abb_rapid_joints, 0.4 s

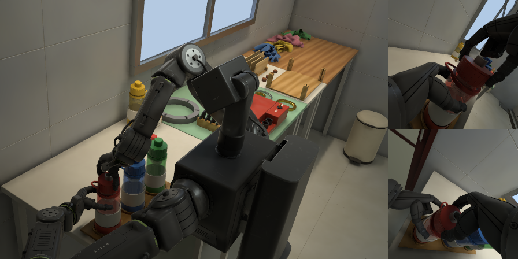R joints 137 -11 -105 109 100 -80 132, 345 118 989, 0 0 -100, 95 -32 0, 55, tips 11 5 105, 20 72 105, 5 72 105, -8 34 48, -18 35 43. L joints 61 79 -85 124 160 -34 -18, 349 125 924, -50 -81 -31, -85 53 0, 61, tips 12 -2 105, 20 -77 106, 5 -76 106, -9 -36 47, -18 -35 43. Torso joints 635. Base. Camera -255 817 1736, 39 -77 -51, -85 -52 13
T_ROB_R: MoveAbsJ [136.6,-11.4,-104.8,109.0,100.4,-80.4,132.2], vmax, fine, tool0;
T_ROB_R: g_MoveTo 54.8;
T_ROB_R: Set_thumb [11.4,4.8,104.5];
T_ROB_R: Set_index [20.0,72.1,105.5];
T_ROB_R: Set_middle [5.1,72.4,104.9];
T_ROB_R: Set_ring [-8.2,34.1,47.7];
T_ROB_R: Set_little [-18.2,34.7,43.1];
T_ROB_L: MoveAbsJ [61.1,79.0,-84.8,124.4,159.7,-34.4,-18.3], vmax, fine, tool0;
T_ROB_L: g_MoveTo 61.3;
T_ROB_L: Set_thumb [11.8,-2.5,104.8];
T_ROB_L: Set_index [19.6,-76.6,105.9];
T_ROB_L: Set_middle [5.2,-76.2,105.7];
T_ROB_L: Set_ring [-8.7,-35.8,46.9];
T_ROB_L: Set_little [-18.4,-35.1,42.5];
Set_torso [635.2];
Set_base [0.0,0.0,0.0];

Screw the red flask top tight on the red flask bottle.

T_ROB_R: MoveAbsJ [138.5,-13.6,-106.0,107.1,104.3,-80.6,135.2], vmax, fine, tool0;
T_ROB_R: g_MoveTo 59.5;
T_ROB_R: Set_thumb [11.1,1.6,104.4];
T_ROB_R: Set_index [20.1,75.0,105.5];
T_ROB_R: Set_middle [5.8,73.7,105.0];
T_ROB_R: Set_ring [-8.2,34.1,48.7];
T_ROB_R: Set_little [-17.8,34.0,43.7];
T_ROB_L: MoveAbsJ [60.9,78.8,-84.9,124.6,159.6,-33.9,-18.4], vmax, fine, tool0;
T_ROB_L: g_MoveTo 46.3;
T_ROB_L: Set_thumb [12.9,-33.5,100.9];
T_ROB_L: Set_index [18.6,-61.3,105.8];
T_ROB_L: Set_middle [4.8,-62.1,104.2];
T_ROB_L: Set_ring [-9.0,-35.3,46.7];
T_ROB_L: Set_little [-18.1,-35.1,42.4];
Set_base [-0.1,0.0,0.0];
